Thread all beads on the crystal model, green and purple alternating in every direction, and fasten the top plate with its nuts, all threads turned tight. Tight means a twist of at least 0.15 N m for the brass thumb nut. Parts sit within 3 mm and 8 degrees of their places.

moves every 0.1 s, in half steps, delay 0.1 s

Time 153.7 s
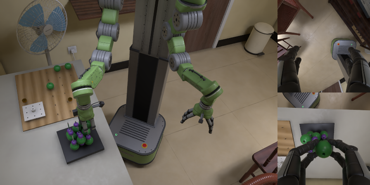C548 R458746415500600500545500411022t519481646i518519646m482519645r482481645e470705489 L596752429500600500407500537126t518574647i518426647m482426647r482574647e573709499

R499512502
R499510502
R499508502
R501510503
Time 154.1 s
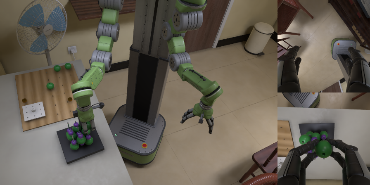C548 R458748415500600500545500411022t519481646i518519646m482519645r482481645e470706489 L597752428500600500407500537126t518574647i518426647m482426647r482574647e573709499

R501514503t499510497i501484494m501486495r501516495
R500518504i501484494m501486495r501516495
R499522502i501484494m501486495r501516495
R499530502i501484494m501486495r501516494
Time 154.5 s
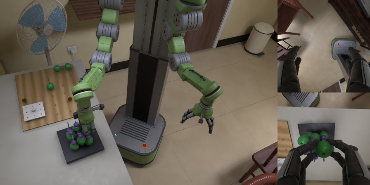C548 R458751415500600500545500411022t519481646i518519646m482519645r482481646e470707489 L596752428500600500407500537126t518574647i518426647m482426647r482574647e573709499

R499532502i501484494m501486495r501516494
R501530503i501485494m501486495r501516494
R501524503t499508497i501488496m501489496r501512496
R499516502t500503499i500496499m500496499r500504499
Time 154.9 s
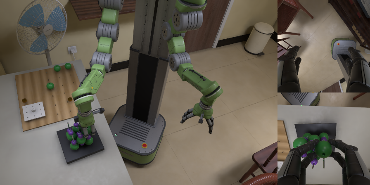C548 R458758415500600500545500411022t519481646i518519645m482519645r482481646e470709490 L596752428500600500407500537126t518574647i518426647m482426647r482574647e573709499

R499512502t500499500i500501500m500501500r500499500
Rt500499500i500501500m500501500
Rt500498500i500502500m500502500r500499500
Rt500498500i500502500m500502500r500498500
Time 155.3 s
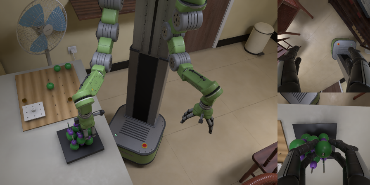C548 R458761415500600500545500411026t519479646i518520646m482520646r482478646e470710491 L596752428500600500407500537126t518574647i518426647m482426647r482574647e573709499

Rt500495500i500506500m500506500r500495500
Rt499494500i500506501m500506501r500494500
hold
R500498504t500498500r500498500
